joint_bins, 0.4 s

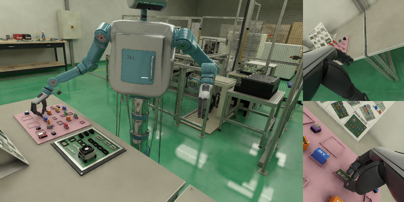R joints -30 31 37 75 60 -32 -22, 197 -641 28, 4 -2 -100, 86 -50 5, 13, tips 15 32 124, 24 61 125, 6 61 125. L joints -44 37 33 144 41 -67 14, 256 376 229, 0 0 -100, -100 0 0, 96, tips 15 12 123, 21 -106 124, 4 -106 125. Torso joints 504. Base. Camera 1157 281 622, -91 -16 -38, -20 98 6

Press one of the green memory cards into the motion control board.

128 128 128 128 128 128 128 0 128 135 128 128 122 128 128 121 128 128 128 128 128 128 128 128 255 128 128 128 128 128 128 128 128 128 128 128 128 128
